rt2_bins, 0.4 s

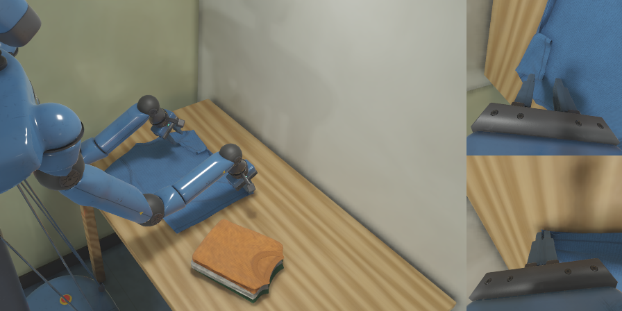R 717 -186 823, 44 0 -90, -90 0 -44, 3. L 617 148 883, 52 8 -85, -81 -28 -52, 37. Base. Camera -148 -1115 2016, 49 59 -64, 80 -60 6

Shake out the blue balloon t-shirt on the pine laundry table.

0 128 128 128 128 128 128 247 147 134 112 124 171 126 154 128 128 128
